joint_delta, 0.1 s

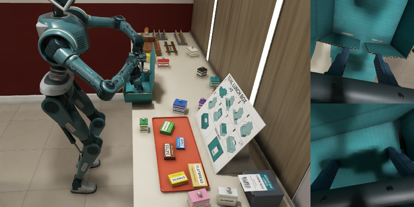R joints 52 25 -73 101 43 -90 69, 459 -71 837, 26 0 -97, 0 -100 0, 100. L joints 78 32 -90 100 81 -86 -21, 437 100 904, -2 -1 -100, -100 0 2, 50. Torso joints 418. Base. Camera 424 -1437 1678, 7 83 -56, 100 -7 2

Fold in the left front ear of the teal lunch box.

R496497494489498504497501 L502505482521462521522493 T498 B500500500
